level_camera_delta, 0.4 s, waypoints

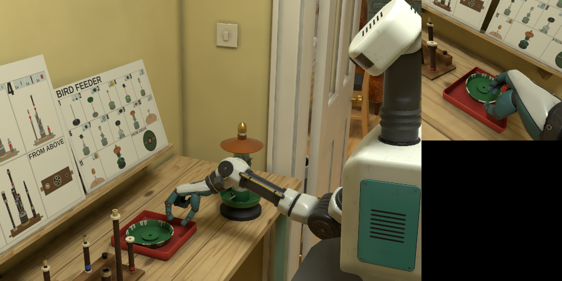R -98 792 1409, -36 91 -19, -91 -30 30, 26, tips 15 26 124, 24 67 125, 6 67 126, -10 40 66, -21 39 59. Base. Camera 1623, 0 36 93, 100 0 0

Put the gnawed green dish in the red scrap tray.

R509485497500500500547t500477501i500524501m500524500r500500500l501500500 B500500500
